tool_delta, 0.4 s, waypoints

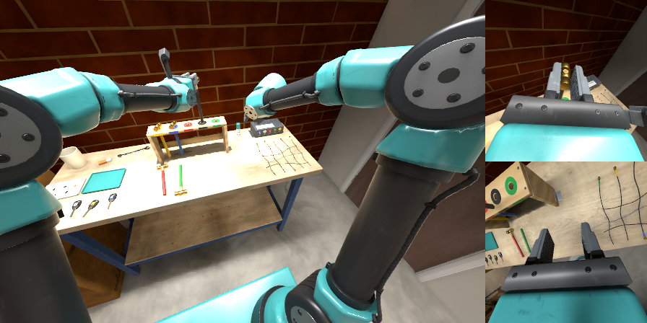R 42 345 632, -25 81 54, 97 21 13, 48. L -202 202 685, 28 -1 96, 96 0 -28, 19. Camera 626, 0 69 73, 100 0 0

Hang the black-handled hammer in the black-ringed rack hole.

R522530492503507467500 L502479530500500500482
